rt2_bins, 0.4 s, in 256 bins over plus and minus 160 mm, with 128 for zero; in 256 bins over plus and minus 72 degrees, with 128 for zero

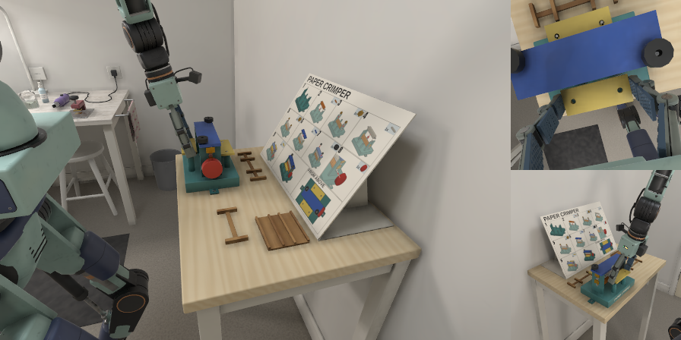R 341 213 99, 26 0 -97, 0 -100 0, 99. Base. Camera 329 -490 399, 25 84 -49, 96 -27 2

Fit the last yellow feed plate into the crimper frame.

0 129 128 121 128 128 129 83 128 128 128
